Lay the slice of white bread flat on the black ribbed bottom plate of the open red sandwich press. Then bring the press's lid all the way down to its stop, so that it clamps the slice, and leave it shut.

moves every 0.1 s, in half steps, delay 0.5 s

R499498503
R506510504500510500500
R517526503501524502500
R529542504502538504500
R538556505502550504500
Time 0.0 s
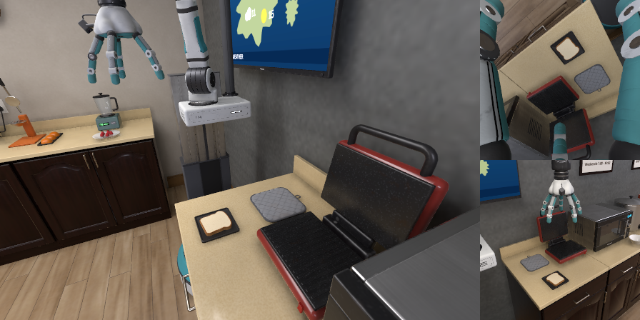C527 R425515406500600500593500538158t500410647i585472647m553573647r447573647l415472647e448445505

R545568504502558504500
R545574504502564504500
R545578504502566504500
R545578504502568504500
R545576504502568504500
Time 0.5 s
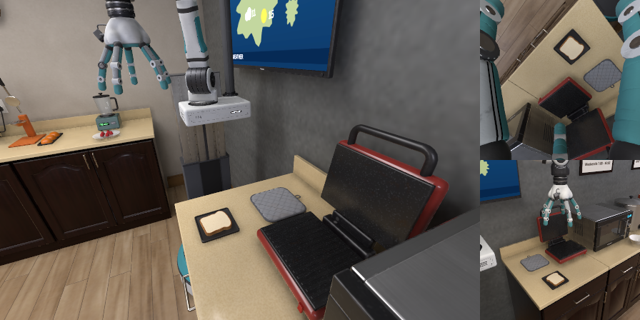C527 R431524407498600502599502511158t500410647i585472647m553573647r447573647l415472647e449445505

R541576506502568504500
R538578505502568504500
R538578505502568504500
R536576504502568504500
R534576505502568504500
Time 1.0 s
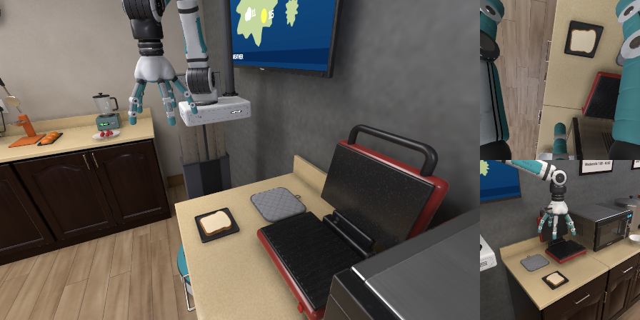C527 R444546408496600506587506451158t500410647i586472647m553573647r447573647l415472647e450446499

R533578504502568504500
R533578504502568504500
R530576505502568504500
R527576504502568504500
R525576505502568504500
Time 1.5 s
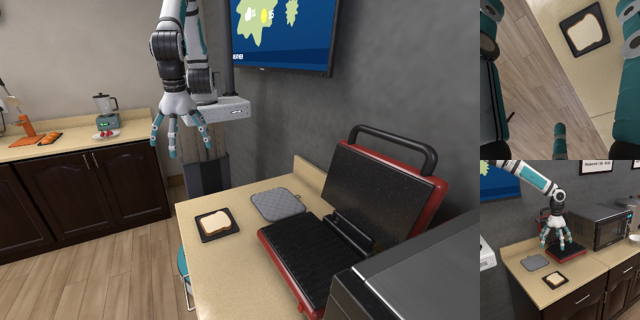C527 R455567409497599511539511409158t500410647i586472647m553573647r447573647l415472647e453450488

R525578505502568504500
R524578504502568504500
R521576503502568504500
R520572504502564504500
R515566504502558504500
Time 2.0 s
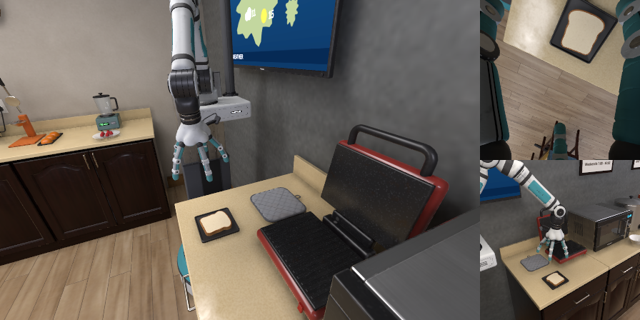C527 R463589410501599514475514404158t500410647i586472647m553573647r447573647l415472647e456456475

R513552503501548502500
R508538503499536503500
R504522503498522501500
R502508504
R499500503500500500500
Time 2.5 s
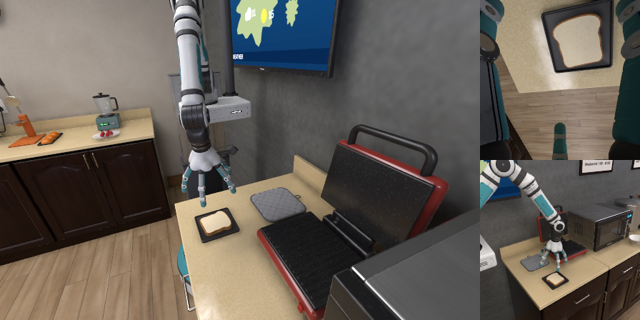C527 R470610411505599515424514437158t500410647i586472647m553573647r447573647l414472647e458466462

hold
hold
R492508511
R483524524
R475548535
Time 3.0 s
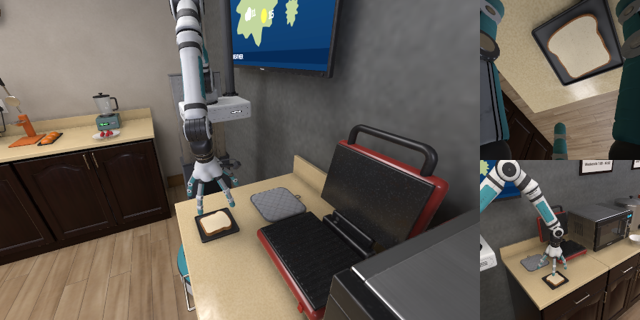C527 R471616411507599514414513451158t500410647i586472647m553573647r447573647l414472647e459469459

R471570539
R477576534
R488568520
R495552507
R498534505
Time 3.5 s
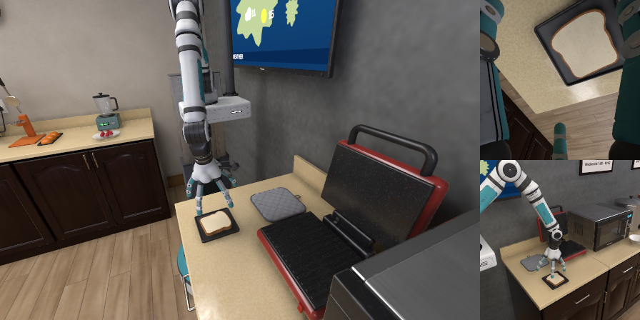C527 R468621415507599514414513451158t500410647i586472647m553573647r447573647l414472647e458471457

R501518506
R505508506
R509504509
R513500512
R513498512
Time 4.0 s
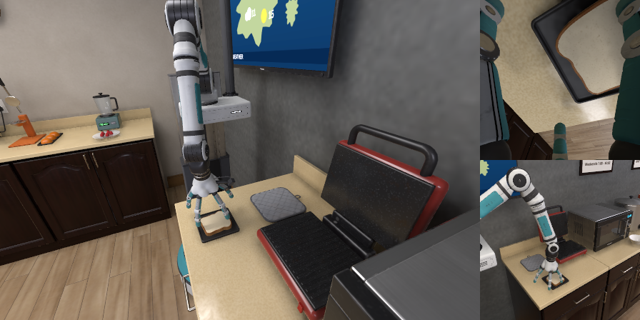C527 R465638420507599515414513451158t500410647i586472647m553573647r447573647l414472647e457481448

R513498512
R508498507
hold
hold
hold
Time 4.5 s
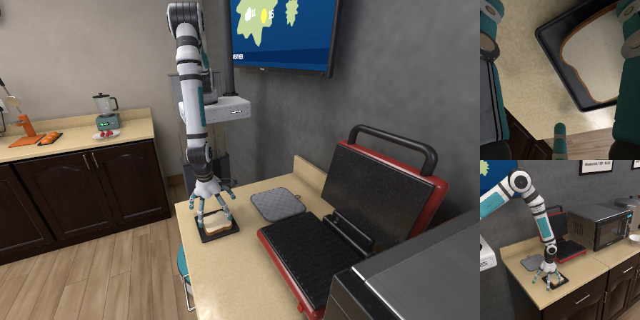C527 R468639422507599514414513451158t500410647i586472647m553573647r447573647l414472647e459482448

hold
R499498503
hold
hold
hold
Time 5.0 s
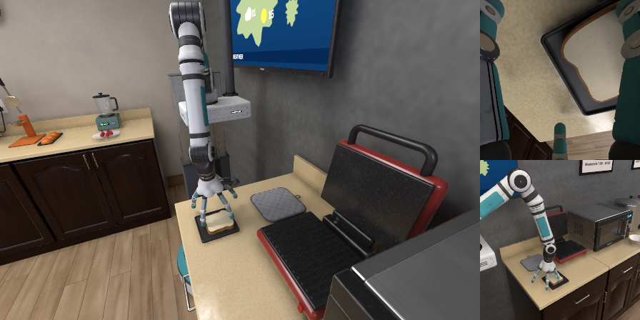C527 R469639423507599514414513451158t500410647i586472647m553573647r447573647l414472647e460482448

R497498499
R497500495
R496502493
R496502493
R498504496
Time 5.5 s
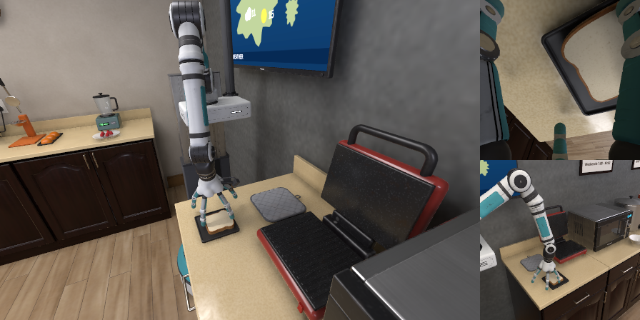C527 R469639423507599514414513451158t500410647i586472647m553573647r447573647l414472647e460482448

R498504501
R499504503
R498506501
R498506501
R498506501
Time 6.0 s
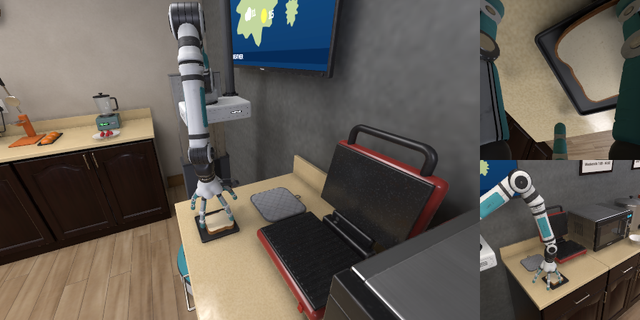C527 R468640421507599514414513451158t500410647i586472647m553573647r447573647l414472647e460483448

R498498501
R499498503
hold
hold
hold
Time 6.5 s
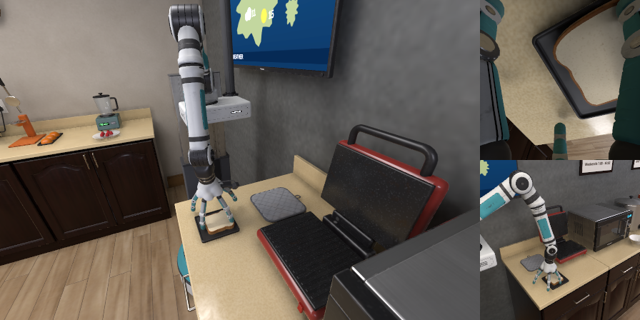C527 R468642421507599514414513451158t500410647i586472647m553573647r447573647l414472647e460484447

hold
R502490499506500490500t500501500i499501500l501500500
R506484495512500480500t500504500i496502500m497496500r502497500l504501500
R498484487514498475500t500507500i493502500m495493500r504494500l507502500
R489488483514498475500t500509500i491503500m494492500r506492500l509503500
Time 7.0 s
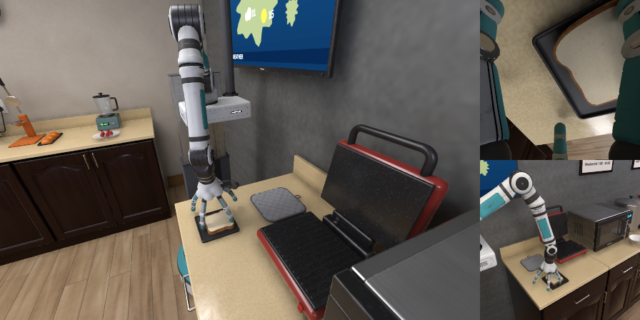C527 R468642421507599514414513451158t500410647i586472647m553573647r447573647l414472647e460484447

R487490482515500477500t500510500i490503500m494491500r506491500l509503500
R487494482515500477500t500509500i490503500m494491500r506491500l510503500
R485496483515496477500t500506500i490503500m494490500r506491500l510504500
R484498486517494476500t500505500i490503500m494490501r507491500l510504500
R486498485517494476500t500505500i489503500m494490501r507491500l510504500
